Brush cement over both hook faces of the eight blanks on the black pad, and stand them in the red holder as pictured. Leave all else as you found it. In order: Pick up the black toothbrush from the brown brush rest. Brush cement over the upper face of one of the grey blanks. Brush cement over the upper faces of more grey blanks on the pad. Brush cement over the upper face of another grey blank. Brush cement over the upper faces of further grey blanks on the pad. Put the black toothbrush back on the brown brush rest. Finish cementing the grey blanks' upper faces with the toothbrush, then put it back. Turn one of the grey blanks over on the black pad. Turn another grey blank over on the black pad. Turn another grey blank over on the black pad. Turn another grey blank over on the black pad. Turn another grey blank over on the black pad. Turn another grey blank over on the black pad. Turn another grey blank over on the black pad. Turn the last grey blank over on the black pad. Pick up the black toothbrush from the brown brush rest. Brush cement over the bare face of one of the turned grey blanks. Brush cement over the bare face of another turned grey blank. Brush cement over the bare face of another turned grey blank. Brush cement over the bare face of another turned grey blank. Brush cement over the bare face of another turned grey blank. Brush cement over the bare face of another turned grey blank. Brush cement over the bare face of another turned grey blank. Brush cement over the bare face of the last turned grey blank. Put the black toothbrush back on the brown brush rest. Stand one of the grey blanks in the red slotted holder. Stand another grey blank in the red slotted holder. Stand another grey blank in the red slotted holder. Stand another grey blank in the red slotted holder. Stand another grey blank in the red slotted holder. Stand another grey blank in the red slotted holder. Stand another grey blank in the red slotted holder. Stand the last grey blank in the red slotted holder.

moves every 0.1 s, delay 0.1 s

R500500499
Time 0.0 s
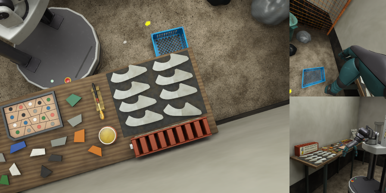C585 R517785423501600500590499456093t515490622i521603619m504605623r487605619l472601598e467739423

R500497499
R501491498e501491500
R501483498e501483500
R500477499e500477500
R500473499e500474501
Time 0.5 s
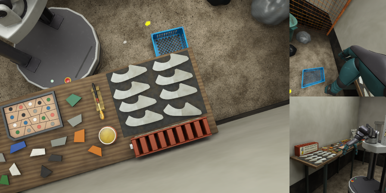C585 R517778423501600500590499456093t515490622i521603619m504605623r487605619l472601598e467732423

R500472499e501473500
R500475498e501476500
R501478498e501478500
R501480499e501480501
R500485499e500484501
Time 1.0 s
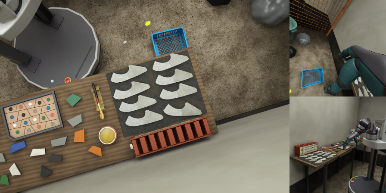C585 R517764423501600500590499456093t515490622i521603619m504605623r487605619l472601598e467719423

R500493499
hold
hold
hold
hold
R496501491500504500500t500501500i500499500m500499500r500499500l500499500
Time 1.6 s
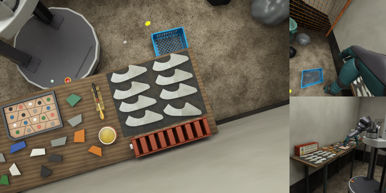C585 R517763424501600500590499456093t515490622i521603619m504605623r487605619l472601598e467717423

R491504482499508500500t500505500i500496501m500495500r500495500l500497502
R486508473498512500500t500508500i500493502m500492500r500492500l500495503
R483510468498515499500t500510500i500491503m500490500r500490500l500493504
R480511464497517499500t500510500m500489500r500490500l501493503
R480511463497518500500t500511500i500494501m500489500r500490500l501493503
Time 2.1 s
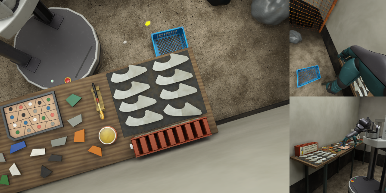C585 R512766413501600498581497441084t515498622i521596621m504597623r488597620l472596601e463720419

R480511463497518500500t500511500i500493501m500489500r500489500l500492503
R480511463497518500500t500509500i500492501m500489500r500489500l500492503
R480511463497518500500t500507500i500490501m500489500r500489500l500492502
R480511462496518500500t500505500i500489500m500489500r500490500l500491502
R480511463496518500500t500505500i500489500r500490500l500490502
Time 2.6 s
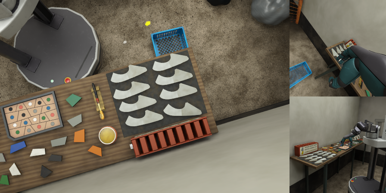C585 R500772394501600493557493418054t515513622i521584623m504580623r488580620l472584606e457727410

R480511463497518500500t500506500i500491500m500495500r500494500
R480511462497518500500t500507500i500495500m500496500r500496500l501494501
R480512462497518500500t500507500i500495500
R480512463497518500500t500501499i500495499m500497499l500498500
R480511463497518500500t501512497i500490499m500495499
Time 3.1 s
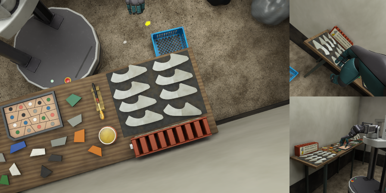C585 R489779374499599487526488404034t515522622i521571623m504570623r488570620l473572608e454733400

R480511463497518500500t500503500i500499500m499500500
R480511463497518501500t500507499i500498500m500499500
R480512463497518501500t499497501i500504500m500502500
R481512463497517500500i500503500
R481511463497517500500
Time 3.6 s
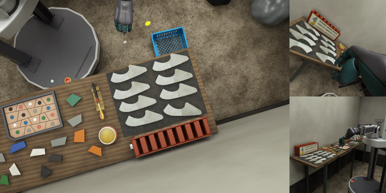C585 R477786352493598484490483402025t515528621i521567623m504568622r488570620l472572608e454741384

R480511463497518500500
R481511463497518500500
R481511463497518500500
R481512463497517500500
R480512463497518500500
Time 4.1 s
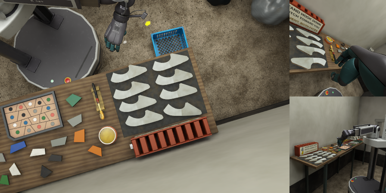C585 R467791334489598482461479410028t515526622i521569623m504569622r488570620l472572608e454746371

R480511463497518500500
R480511463497518500500
R481511463497517500500
R481512463497517500500
R481512464497517500500
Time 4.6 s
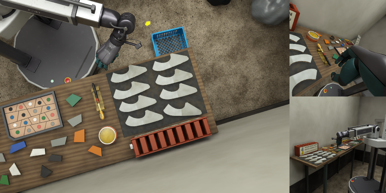C585 R455797314484597481434475429028t515526622i521569623m504569622r488570620l472572608e455753351

R480512463497518500500
R480512462497518500500
R480515462497517500500
R481522465497513500500
R483528469498508500500
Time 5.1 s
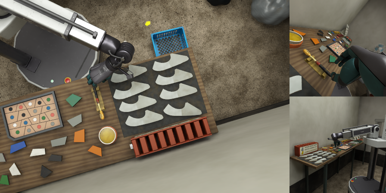C585 R444805294478596483414473456028t515526622i521569623m504569622r488570620l472572608e454760328

R487527477499504500500
R493520486
R497510493
hold
hold
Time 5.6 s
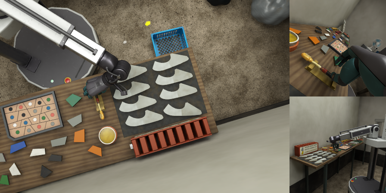C585 R438816283477596483411472464028t515526622i521569623m504569622r488570620l472572608e451770317

hold
hold
R502510498
R503520496501499500500
R502522496
R501517498
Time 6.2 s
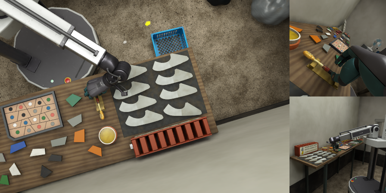C585 R438820283477596483411472463028t515526622i521569623m504569622r488570620l472572608e452774316

R500510499
hold
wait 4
R501500499
hold
hold
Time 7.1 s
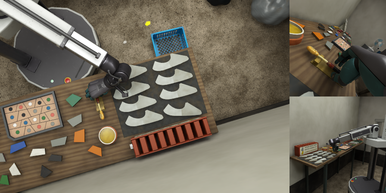C585 R439825282477596484411473463028t515526622i521569623m504569622r488570620l472572608e452778316

hold
Rt500503500i500499500m500498500r500495500
Rt500505500i500497500m500496500r500494500l500499500
Rr500494500
Rt500504500i500497500m500496500r500494500l500499500
Rt500504500i500497500m500496500r500494500l500498500
Ri500497500r500494500l500498500
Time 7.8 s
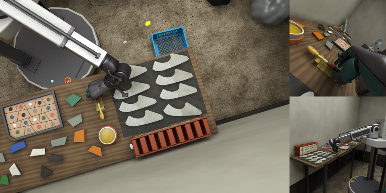C585 R439825282477596483411473463019t515531622i521566623m504565622r488562620l472571608e452777316

Rt500504500i500497500m500496500r500494500l500498500
Rt500504500i500497499m500496500r500494500l500498500
Ri500496499r500495499
Rt500499500m500496500r500499499l500498500
Ri500500501m500496500l500495500
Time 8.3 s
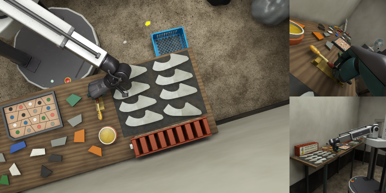C585 R439825282477596483411473463009t515536622i521561622m504559622r487554620l472568608e452777316

Rm500496501l500492500
Ri500499500m500501500l500492500
Ri500498500l501493499
Ri500496499l501494499
Ri500495499m500501500
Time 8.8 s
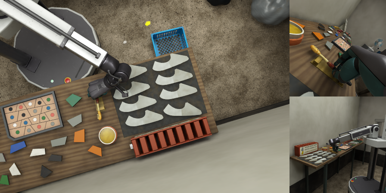C585 R439825282477596484411473463009t515534622i521560622m504558623r487554619l472557607e452777316

Rt500504499i500499500m500499500l500499500
Rt501509497i500497499m500497499
R501496499500500499500
R500487499501500498500t500507498i499495499
R499480499502501494500m500497499
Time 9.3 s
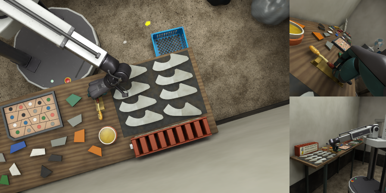C585 R439824282478596484411474463006t515537621i521559622m504557623r487554619l472555607e452775316

R499477498503503489500t500505499
R500478496505504486500t501506498l500499500
R500484493506504485500t501507498m501497499
R501489491506504484500
R502492491505504483500
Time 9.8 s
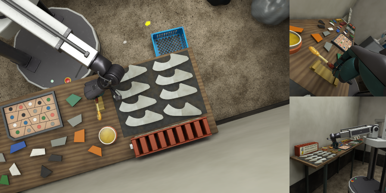C585 R439814281497600491406495466006t515536622i521557622m504557623r487554619l472554607e445761311

R502493490505504484500
R501495490506504484500
R502495490506503483500
R502495491505503484500
R502496490505504484500
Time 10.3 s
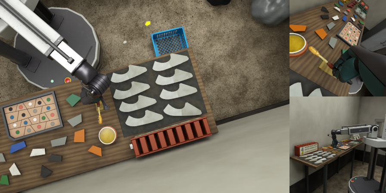C585 R441810276528596501407528474006t515536622i521557622m504557623r487554619l472554607e433752302

R502496490506504484500
R502496490506504483500
R503497490506504483500
R503498489506504484500
R503499489505504484500
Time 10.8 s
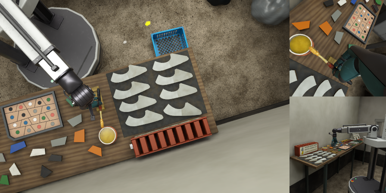C585 R443807271559580508421559487006t515536622i521557622m504557623r487554619l472554607e418748292

R503500490505504484500
R503500490506504484500
R504500489506504483500
R504500488505504483500
R504501489505504484500
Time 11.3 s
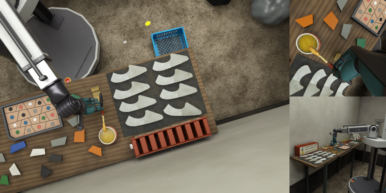C585 R446806266579560510440580498006t515537622i521557622m504557623r487554619l472554607e409751285

R504501489505504484500
R503501491505503487500
R502501493504502490500
R502501496502501494500
hold
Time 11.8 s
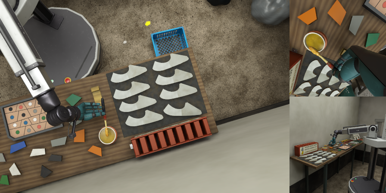C585 R448806260593537509463592509006t515537622i521557622m504557623r487554619l472554607e400757279

R501500499500500499500
hold
hold
R499508497499501501500
R497517493498501501500
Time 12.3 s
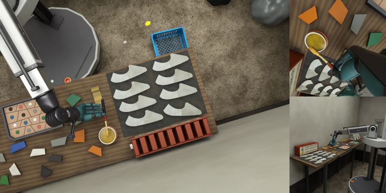C585 R448806260594534509465593510006t515537622i521557622m504557623r487554619l472554607e399758278

R496520492497500501500
R496519493497500501500
R498511496m500496499
hold
hold
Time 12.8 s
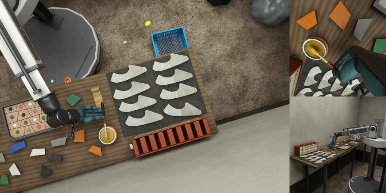C585 R446814257593535507464593506006t515536622i521557622m504557623r487554619l472554607e398765277

hold
R502490502
R506480505
R522483512500499500500
R540492517500498500500
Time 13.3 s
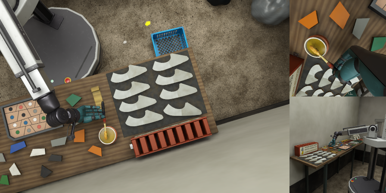C585 R447810258593536507464593506005t515536622i521557622m504556623r487554619l472554607e399761278

R549499519500498500500
R551502520500498500500
R550503519500498500500
R550503519500498499500
R551503520500498499500
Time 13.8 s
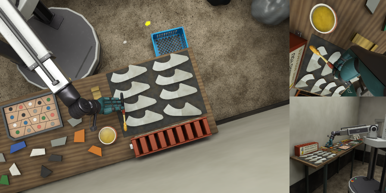C585 R472809268593536510463593505005t515536622i521557622m504556623r487554619l472554607e420760285

R550504519500498500500
R551504519500498500500
R550504519500498500500
R548507519500498500500
R546510518
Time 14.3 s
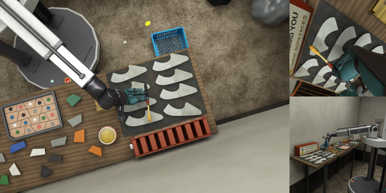C585 R500810279592536513463593503005t515536622i521557622m504556623r487554619l472554607e444762292

R537511514500499499500
R524510509
R512506504
hold
hold
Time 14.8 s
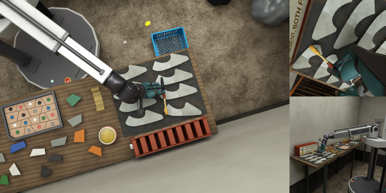C585 R517815286592535515464593502005t515536622i521557622m504556623r487554619l472554607e460766296

hold
R500501499
hold
R500501499
hold
Rt499507497i501497499m500496498
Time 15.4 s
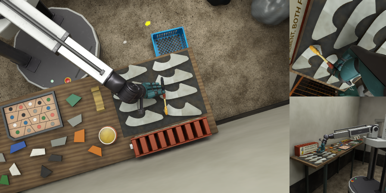C585 R516816286592535515464593503005t515536622i521557622m504556623r487554619l472554607e460767296

hold
hold
R499510499500499498500
R499518502500498495500
R503513517
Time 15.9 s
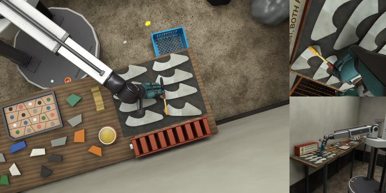C585 R516819286593532516467594502005t515536622i522557622m504556623r487554619l472554607e458771296

R507504529500499499500
R515499508
R525500480
R538501477
R541500489t501507498i499498499
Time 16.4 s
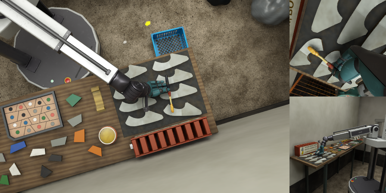C585 R528820287593531517468595502005t515536621i522557622m504556623r487554619l472554607e469773295

R509500493
R468500493
R447499500
R452499511
R482500521
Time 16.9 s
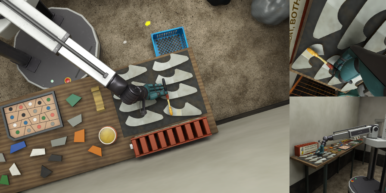C585 R515820287594531517468595502005t515536622i521556621m504556623r487554619l472554607e457772296

R513500523
R535501504
R543501481
R540500474
R527500479
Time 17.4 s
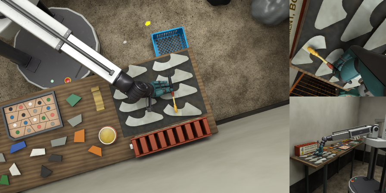C585 R529820287593531517468595502005t515536622i521556621m504556623r487554619l472554607e468773297

R494500490
R462500499
R448499508
R454499515
R484500523
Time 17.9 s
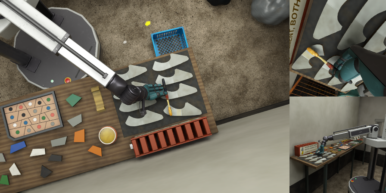C585 R517820286594531517468595502005t515537622i521556621m504556623r487554619l472554607e461773294

R515501524
R536501504
R542500480
R539500473
R527500479
